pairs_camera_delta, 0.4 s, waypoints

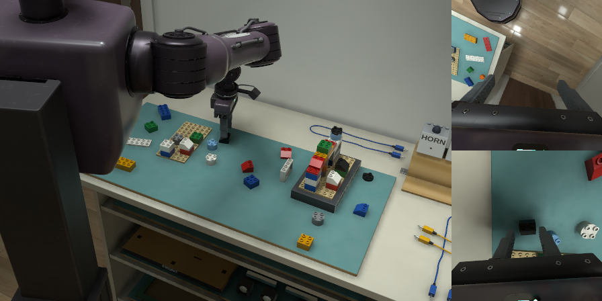R 1 -66 1636, -1 80 60, -25 58 -78, 42. L -610 -351 1341, -1 80 60, -99 -9 10, 110. Base. Camera 991, 1 -80 -60

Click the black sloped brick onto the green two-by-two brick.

R: position x=-2 y=+16 z=+11 rotation rx=+0.1 ry=+0.1 rz=+0.0 | L: position x=+0 y=+0 z=+0 | base forward=+0 left=+0 turn_left=+0.0
